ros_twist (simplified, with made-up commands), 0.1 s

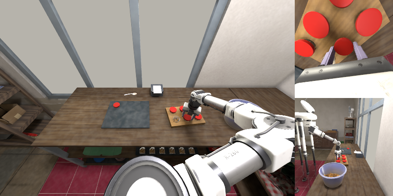R 674 -315 821, -1 -1 -100, -47 -88 1, 57. Base. Head -1 45. Camera 250 -1 1456, 71 -1 -71, -1 -100 0

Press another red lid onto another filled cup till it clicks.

twist: {linear: {x: 0.000, y: -0.001, z: -0.005}, angular: {x: 0.00, y: 0.00, z: 0.00}}
gripper: {position: 0.047}
cmd_vel: {linear: {x: 0.000, y: 0.000}, angular: {z: 0.00}}
head: {pan: 0.00, tilt: 0.00}
